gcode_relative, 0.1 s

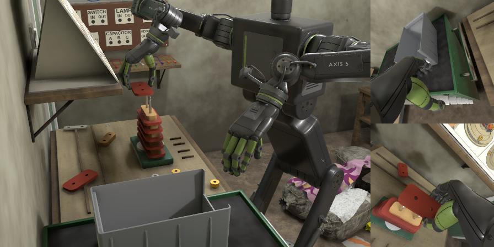R 441 -190 242, 0 -1 -100, 94 -33 1, 50, tips 16 15 124, 21 80 125, 4 80 125, -13 78 122, -27 84 110. L 472 291 185, -1 0 -100, -100 0 1, 78, tips 15 0 124, 21 -93 126, 4 -93 125, -13 -94 122, -27 -93 108. Base. Camera 1077 854 630, -56 -72 -40, -79 62 -1

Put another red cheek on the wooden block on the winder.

T1 G91 G1 X-3.6 Y3.4 Z-2.1 A0.0 B0.0 C0.0 S35.4
T2 G91 G1 X0.0 Y0.0 Z0.0 A0.0 B0.0 C0.0 S78.9
